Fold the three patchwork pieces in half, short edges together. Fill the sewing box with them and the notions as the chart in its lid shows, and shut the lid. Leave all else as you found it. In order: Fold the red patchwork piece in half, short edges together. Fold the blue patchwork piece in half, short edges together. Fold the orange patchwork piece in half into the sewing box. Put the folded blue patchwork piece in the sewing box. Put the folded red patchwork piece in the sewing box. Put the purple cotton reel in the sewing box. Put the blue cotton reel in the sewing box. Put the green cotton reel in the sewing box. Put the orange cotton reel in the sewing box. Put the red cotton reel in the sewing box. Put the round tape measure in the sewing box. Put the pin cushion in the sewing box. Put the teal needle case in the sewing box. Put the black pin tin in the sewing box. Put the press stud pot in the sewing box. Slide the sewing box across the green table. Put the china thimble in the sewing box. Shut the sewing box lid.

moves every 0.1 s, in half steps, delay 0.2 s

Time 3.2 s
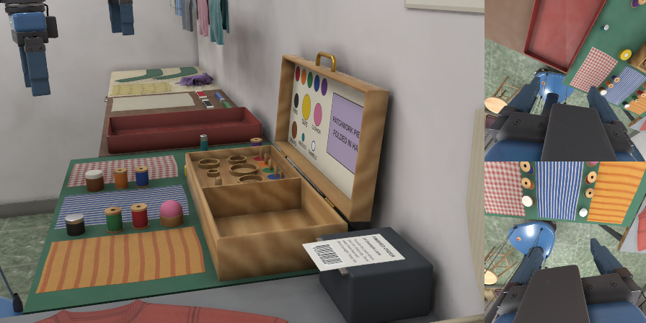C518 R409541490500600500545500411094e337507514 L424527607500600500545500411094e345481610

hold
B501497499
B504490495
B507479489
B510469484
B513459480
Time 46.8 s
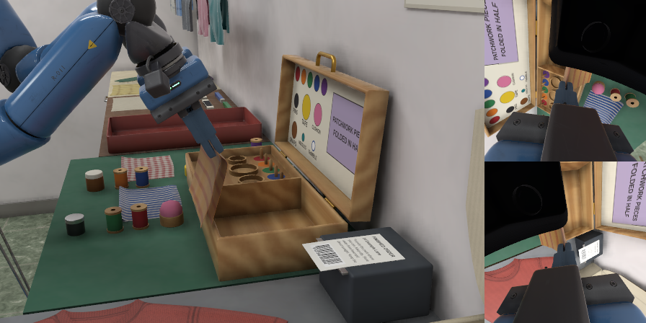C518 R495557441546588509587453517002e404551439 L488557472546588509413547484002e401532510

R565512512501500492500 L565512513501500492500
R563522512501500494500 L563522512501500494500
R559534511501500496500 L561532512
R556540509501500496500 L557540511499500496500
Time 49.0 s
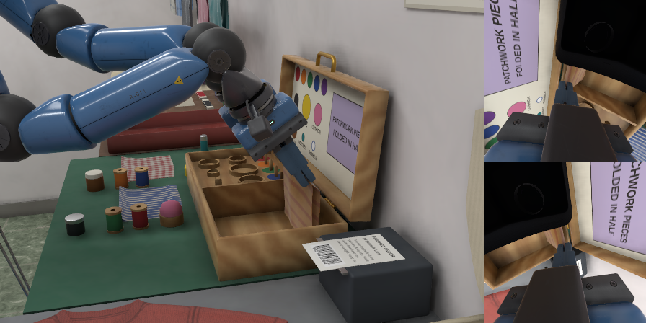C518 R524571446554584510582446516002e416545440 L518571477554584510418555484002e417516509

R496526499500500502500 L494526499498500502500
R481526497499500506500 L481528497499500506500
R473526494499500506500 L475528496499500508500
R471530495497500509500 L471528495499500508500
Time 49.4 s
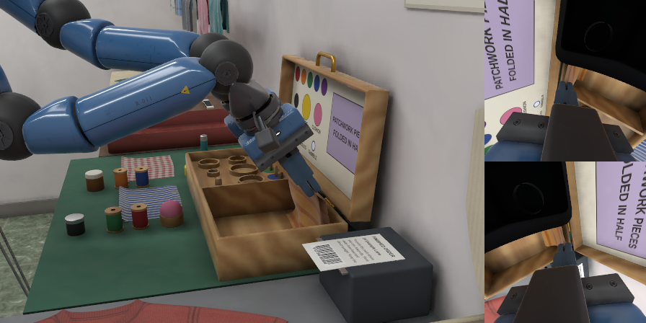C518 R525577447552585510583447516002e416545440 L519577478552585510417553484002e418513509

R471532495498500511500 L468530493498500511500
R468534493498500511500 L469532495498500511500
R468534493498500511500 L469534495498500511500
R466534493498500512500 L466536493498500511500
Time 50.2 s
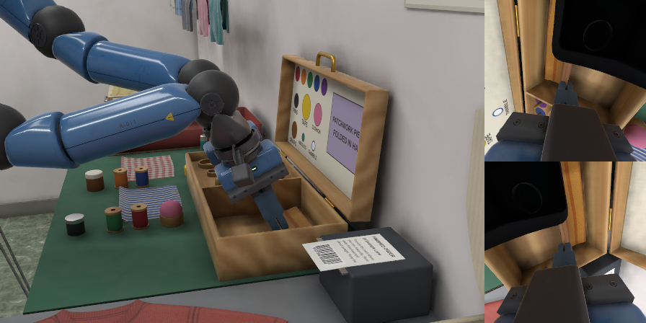C518 R511592444538592508590461517002e409549440 L505592475538592508410539482002e415518509

R469520495498500511500 L469522495498500511500
R471516495498500511500 L468518493498500511500
R473514494498500511500 L473512494498500511500
R483508497 L483506497
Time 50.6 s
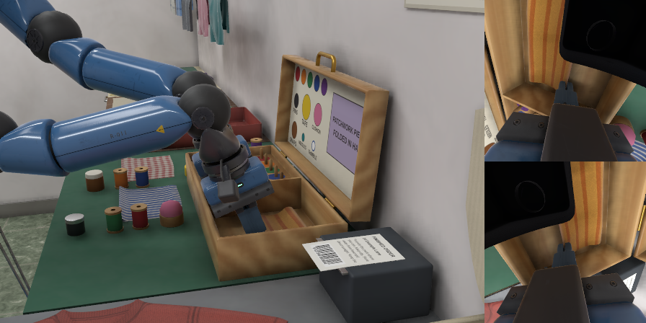C518 R504597443531595506593468518002e406550440 L498597474531595506407531482002e413521509

R494502499499500504500
hold
R502498500500500500500
hold
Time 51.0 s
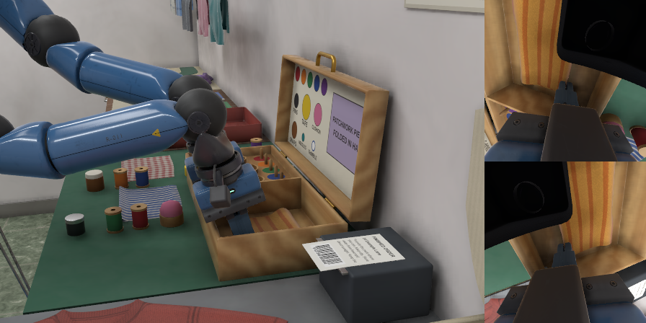C518 R501599442527596505594473518002e406550440 L495599473527596505406528482002e412521509

hold
R498498500500500500511 L498498500500500500511
hold
hold
hold
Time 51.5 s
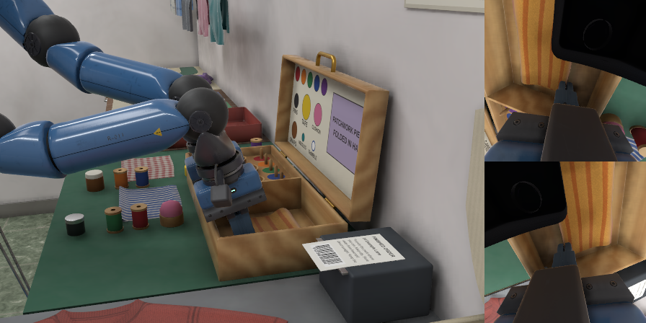C518 R501599442527596505594473518003e406550440 L495598473527596505406528481002e412522509

hold
hold
R500500500500500500511 L500500500500500500511
R500498500 L500498500
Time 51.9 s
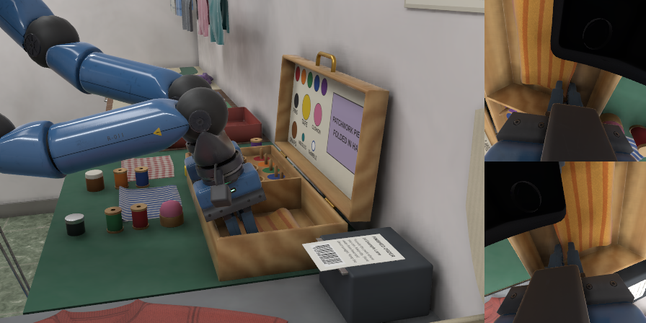C518 R501599442527596505594473518013e406550440 L495599473527596505406528482013e412522509

R500496500500500500505 L500496500500500500505
R500496500 L500496500
R500494500 L500494500
R498486500 L500486500500500502500
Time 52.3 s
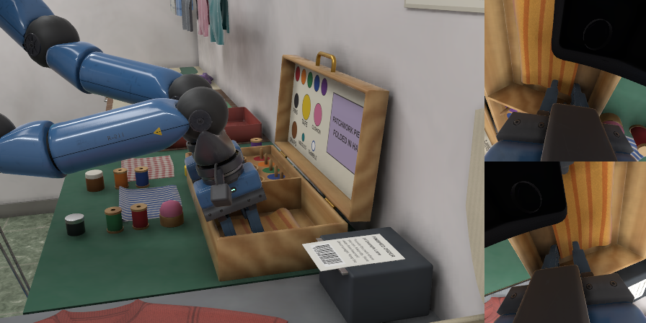C518 R501598442527596505594473518029e406550440 L495598473527596505406528482029e412522509

R498474500500500502500 L498474500
R496450499499500504500 L494448499499500504500
R492426499497500507507 L490428500499500508507
R486416498497500509500 L488416498499500508500
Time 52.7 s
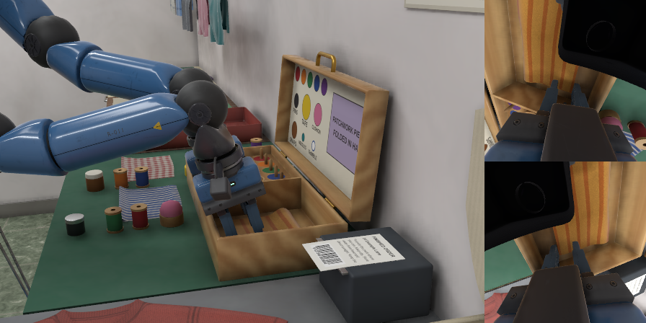C518 R501594442526597505595474518029e407549440 L495594473526596505405527482029e411523510

R485422496499500508500 L485424496499500508500
R491456497 L489456498
R498486500
L500500500
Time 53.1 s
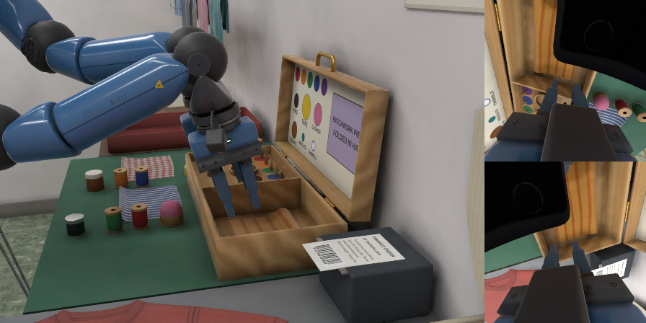C518 R498577442521598504596478519036e411548440 L492577472521598504404521481036e411524510

R500500500
L500498500
hold
hold
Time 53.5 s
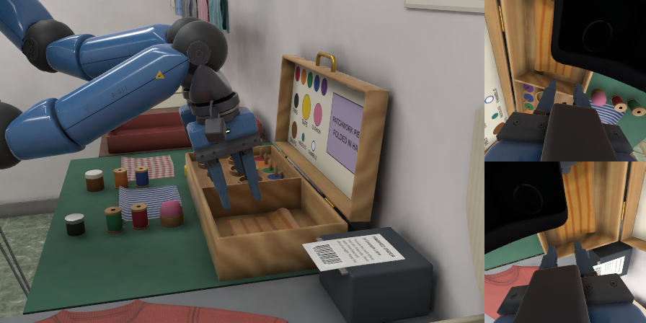C518 R498577442521598504596479519036e411547440 L492577472520598504404521481036e411523510

R492500503 L494500503
R463500522 L465500522
R432498542500500502500 L430498542498500502500
R415496553 L414496555
R413496559498500502500 L413498559
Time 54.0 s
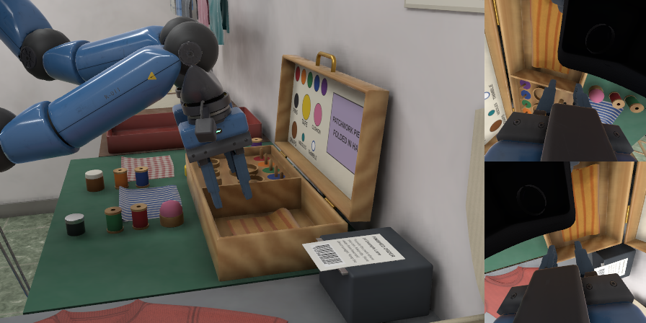C518 R491577446520598504596480519036e405550441 L485577477520598504404520481036e404532514

R417500562 L415502563500500502500
R421504564501500504500 L420504566501500504500
R424508567 L424508567501500504500
R427512571501500504500 L424512569501500504500
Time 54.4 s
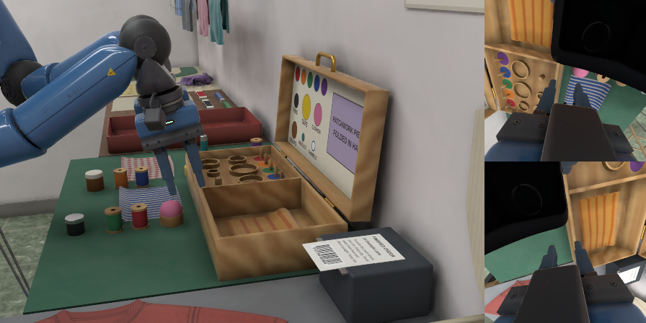C518 R472577459519598503596481519036e391555444 L466577490519598503404519481036e389546524

R427516571499500504500 L425516573501500504500
R427518573499500504500 L427520575499500506500
R429524573501500506500 L429524573499500506500
R432530568501500508500 L433530570499500506500
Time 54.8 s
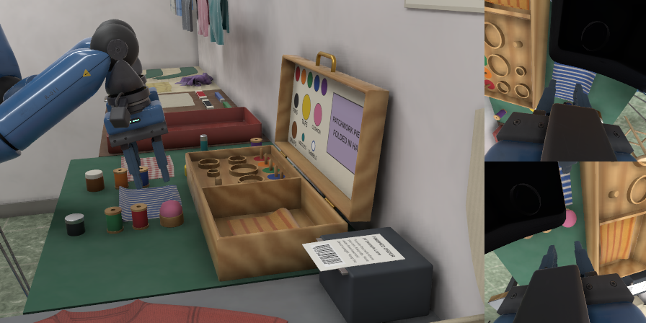C518 R456580475517599502597483519036e380557445 L450580506516599503403517481036e373554535

R437546561500500512500 L437546561500500512500
R446560552498500514500 L446560552498500514500
R467544532498500511500 L466544530498500511500
R489516510 L488516510
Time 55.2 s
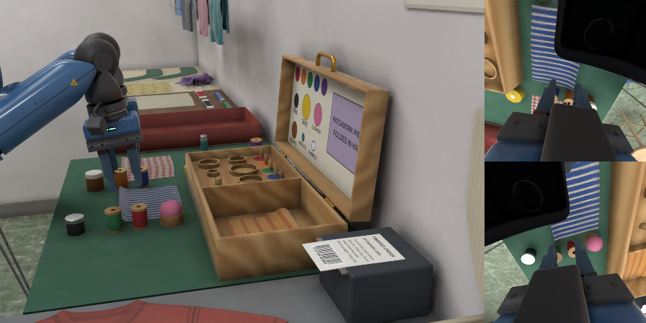C518 R442590489509600501598491519036e375557444 L436590519509600501402509482036e359557543

hold
hold
hold
hold
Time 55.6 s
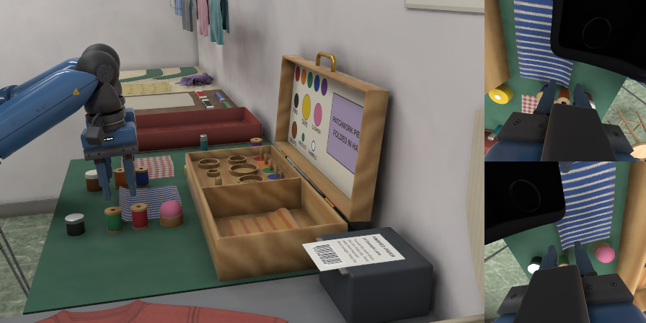C518 R441592490507600501598493519036e375557444 L435592521507600501402507481036e357557543

hold
R500498502
hold
hold
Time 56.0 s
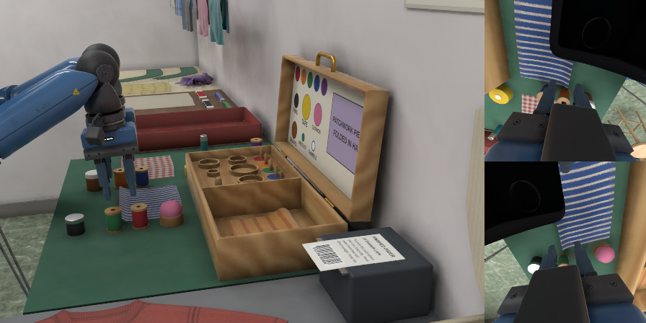C518 R441592490507600501598493519036e375557444 L435592521507600501402507481036e357557543

R494530499499500508500 L496530499499500508500
R489556498498500514500 L494556499498500514500
R494550499498500511500 L496548501498500511500
R500530500 L498528500
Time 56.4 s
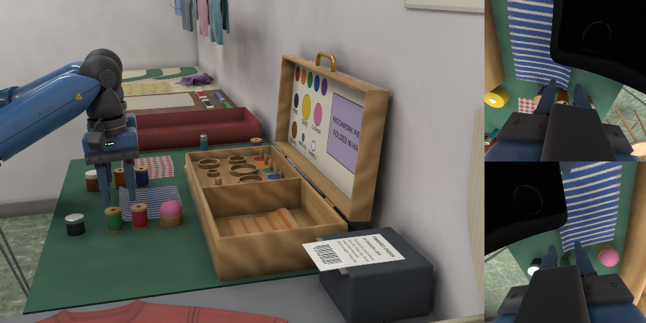C518 R440598490501600500598499519036e376557444 L434598521502600500402502481036e358557543

R500516500 L498516500
R498506498 L498508500
R498502500
L500502500
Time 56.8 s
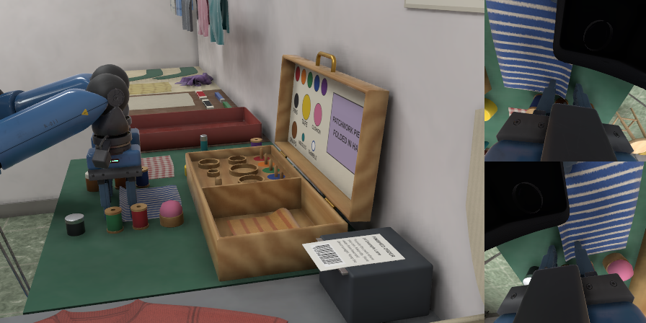C518 R440602490500600500598500519036e375557444 L434602521500600500402500481036e358557543

hold
R500502500500500500495 L500502500500500500495
hold
hold
hold
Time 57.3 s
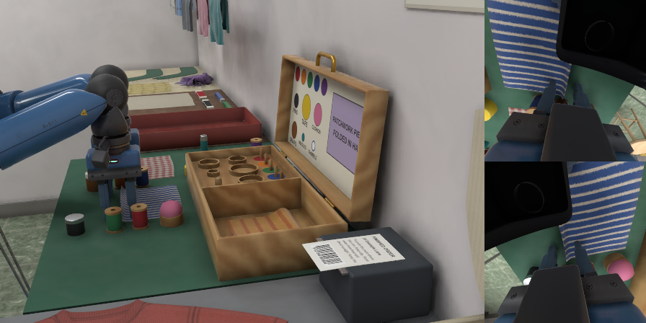C518 R439602490500600500598500519034e375557444 L434603521501600500402501481036e358557543

hold
hold
R500500500500500502495 L498502500500500502495
R502500500 L500502500
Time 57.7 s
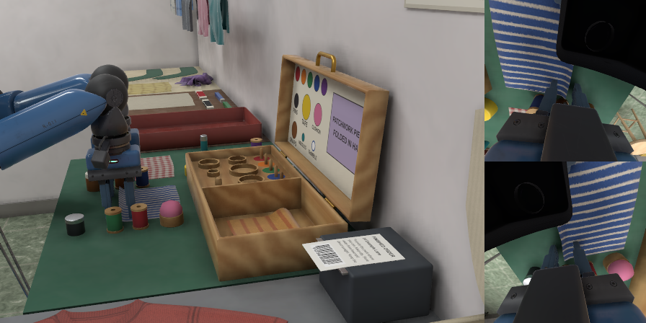C518 R440603490500600500598500519031e375557444 L434603521501600500402501481032e358557543

R504502501500500500495 L504502499500500500494
R506502501 L504502501
R506500501500500500494 L504502501500500502495
R506502501 L506502501
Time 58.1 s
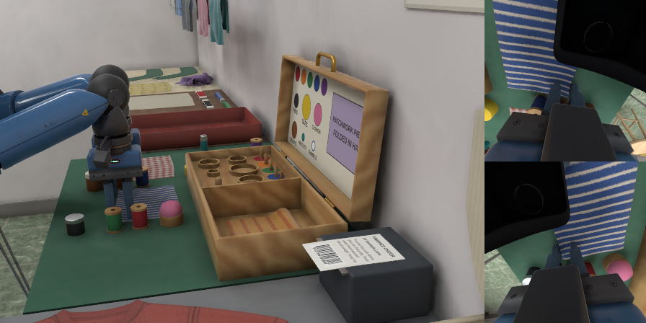C518 R440602490500600500598500519021e376557444 L434603521501600500402501481021e358557543

R506502501500500500495 L509502503500500500494
R508502501 L509502503
R506500501500500500497 L506502501500500500497
R506502501 L508502501
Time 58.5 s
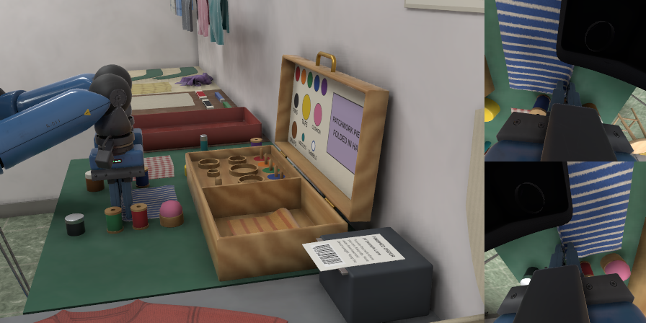C518 R441602490500600500598500519010e377557445 L435603521500600500402500481010e360557543

R508502501500500500495 L508502501
R508502501 L508502501
R509502503 L511502502
R508502501
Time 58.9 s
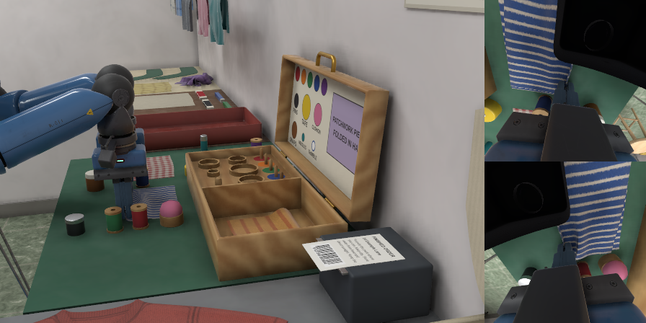C518 R442602490500600500598500519002e378557446 L436603521500600500402500481006e361557543

R506502501 L506502501
hold
hold
hold
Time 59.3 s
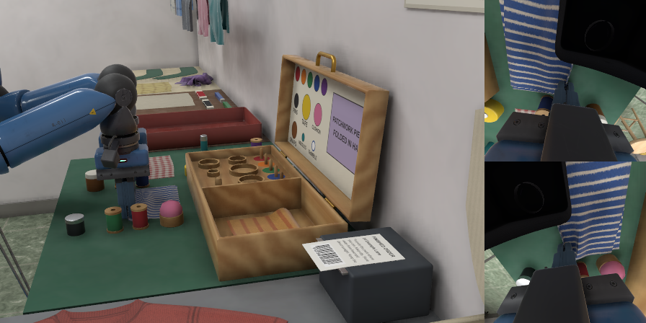C518 R443602490500600500598500519002e378557446 L437603521500600500402500481006e362557542

R504478501501500496500 L504478501501500496500
R506452501501500494500 L504452501501500494500
R506438501502500489500 L506438501502500489495
R512434502502500486500 L512434502504500485500
R525430504503500481500 L525430504505500479500
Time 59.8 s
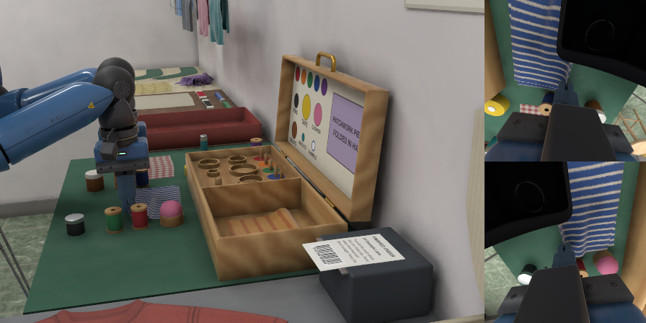C518 R444596491503600501598496519002e378557446 L438596522503600500402503481004e362557542

R540426508504500475500 L540428508504500475500
R548428508504500475500 L548428508504500475500
R538446508503500481500 L540446508503498481500
R517476503 L517476503
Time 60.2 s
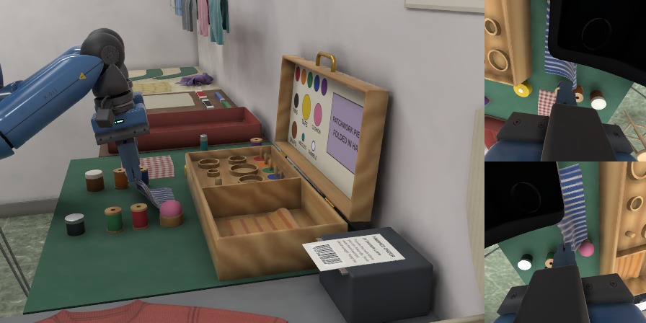C518 R451580492520598503596480518002e381556448 L445580523520598503404520482000e364556541

hold
hold
hold
R500498500 L500500500
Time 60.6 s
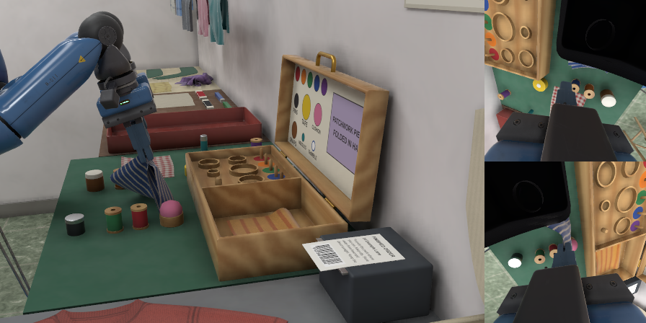C518 R454575492525597504595474518002e382556449 L448575523526597505405526481000e366556541

hold
hold
R500500500
hold
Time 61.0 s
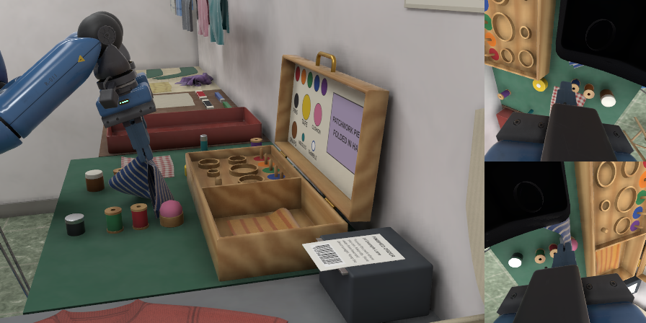C518 R454575492525597504595475518002e382556449 L448575523526597505405526481000e366556541

hold
hold
R489512498 L489502498500500500510
R481526497 L481504497500500500515
R475530496 L475506496
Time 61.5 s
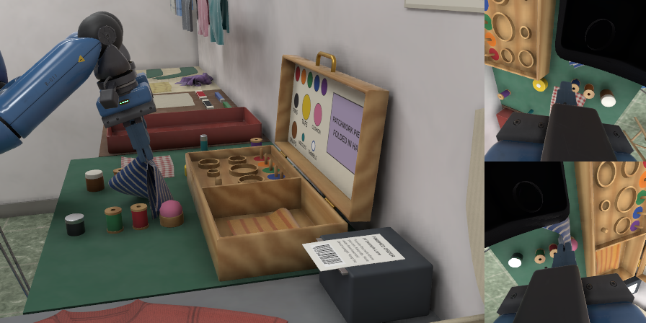C518 R454575492525597504595474518002e381556448 L448575523526597505405526481000e365556541

R473530494502500498500 L473508494500502500519
R470534493 L470508493500502502500
R468536493 L468508493500500502507
R467536495 L469508495500500502500
